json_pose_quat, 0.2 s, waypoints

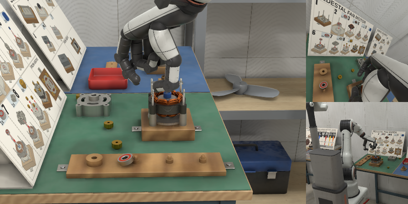R 660 67 133, 0 0 -100, 67 -75 0, 23, tips 24 35 155, 24 97 156, 9 62 105, -14 57 94, -30 55 85. Camera 729 882 450, -9 -92 -39, -100 10 0
{"arm": {"position": [0.660, 0.067, 0.133], "rotation": [0.000, 0.934, 0.357, 0.000], "gripper": 0.023, "thumb": [0.024, 0.035, 0.155], "index": [0.024, 0.097, 0.156], "middle": [0.009, 0.062, 0.105], "ring": [-0.014, 0.057, 0.094], "little": [-0.030, 0.055, 0.085]}}

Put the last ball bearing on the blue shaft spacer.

{"arm": {"position": [0.677, 0.094, 0.120], "rotation": [-0.002, 0.960, 0.281, 0.001], "thumb": [0.024, 0.036, 0.155], "ring": [-0.014, 0.058, 0.093], "little": [-0.030, 0.056, 0.084]}}
